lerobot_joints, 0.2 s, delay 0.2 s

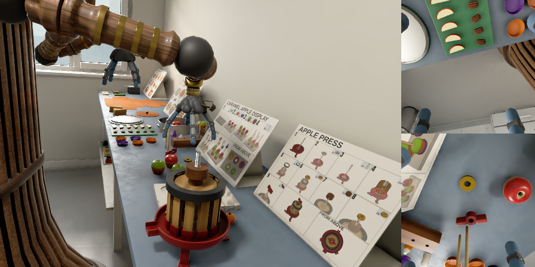R joints 1 78 -97 89 77 -83 -92, 566 202 123, 1 0 -100, -100 -2 -1, 195, tips 0 -108 179, 146 0 157, 0 108 179, -146 0 158. L joints -49 -67 103 139 83 -116 138, 216 602 286, 0 0 -100, 71 -71 0, 195, tips 0 110 179, 110 0 179, 0 -110 179, -110 0 179. Torso joints 447. Base. Camera 451 -978 479, 13 95 -28, 99 -11 9
{"right_j1.pos": 1.4, "right_j2.pos": 77.6, "right_j3.pos": -96.6, "right_j4.pos": 89.4, "right_j5.pos": 77.0, "right_j6.pos": -83.3, "right_j7.pos": -91.7, "right_grip.pos": 100, "right_thumb_x.pos": 0.0, "right_thumb_y.pos": -107.6, "right_thumb_z.pos": 179.3, "right_index_x.pos": 146.2, "right_index_y.pos": 0.2, "right_index_z.pos": 157.4, "right_middle_x.pos": 0.2, "right_middle_y.pos": 107.9, "right_middle_z.pos": 178.9, "right_ring_x.pos": -145.9, "right_ring_y.pos": -0.4, "right_ring_z.pos": 157.7, "left_j1.pos": -48.6, "left_j2.pos": -66.5, "left_j3.pos": 103.1, "left_j4.pos": 138.9, "left_j5.pos": 83.2, "left_j6.pos": -115.5, "left_j7.pos": 138.1, "left_grip.pos": 100, "left_thumb_x.pos": 0.0, "left_thumb_y.pos": 109.8, "left_thumb_z.pos": 178.8, "left_index_x.pos": 109.8, "left_index_y.pos": 0.0, "left_index_z.pos": 178.8, "left_middle_x.pos": 0.0, "left_middle_y.pos": -109.8, "left_middle_z.pos": 178.8, "left_ring_x.pos": -109.8, "left_ring_y.pos": 0.0, "left_ring_z.pos": 178.8, "t1.pos": 447.2, "forward.pos": 0.0, "left.pos": 0.0, "turn_left.pos": 0.0}

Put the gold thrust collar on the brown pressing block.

{"right_j1.pos": 1.2, "right_j2.pos": 76.9, "right_j3.pos": -97.0, "right_j4.pos": 88.8, "right_j5.pos": 76.5, "right_j6.pos": -82.9, "right_j7.pos": -91.6, "right_grip.pos": 84, "right_thumb_x.pos": 0.0, "right_thumb_y.pos": -92.7, "right_thumb_z.pos": 179.2, "right_index_x.pos": 146.2, "right_index_y.pos": 0.3, "right_index_z.pos": 157.6, "right_middle_x.pos": 0.2, "right_middle_y.pos": 88.1, "right_middle_z.pos": 179.0, "right_ring_x.pos": -146.5, "right_ring_y.pos": -0.4, "right_ring_z.pos": 157.5, "left_j1.pos": -48.6, "left_j2.pos": -66.5, "left_j3.pos": 103.1, "left_j4.pos": 138.9, "left_j5.pos": 83.2, "left_j6.pos": -115.5, "left_j7.pos": 138.1, "left_grip.pos": 100, "left_thumb_x.pos": 0.0, "left_thumb_y.pos": 109.8, "left_thumb_z.pos": 178.8, "left_index_x.pos": 109.8, "left_index_y.pos": 0.0, "left_index_z.pos": 178.8, "left_middle_x.pos": 0.0, "left_middle_y.pos": -109.8, "left_middle_z.pos": 178.8, "left_ring_x.pos": -109.8, "left_ring_y.pos": 0.0, "left_ring_z.pos": 178.8, "t1.pos": 447.2, "forward.pos": 0.0, "left.pos": 0.0, "turn_left.pos": 0.0}
